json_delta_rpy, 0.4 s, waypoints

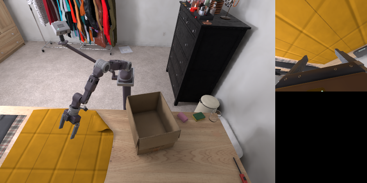R 630 -355 178, 46 -35 -81, 57 82 -3, 110. Camera 1119 80 1038, -72 2 -69, -1 100 4

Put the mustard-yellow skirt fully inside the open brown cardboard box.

{"arm": {"position": {"x": 39.5, "y": -61.5, "z": -94.9}, "rotation": {"roll": -0.6, "pitch": -3.7, "yaw": -2.1}}}
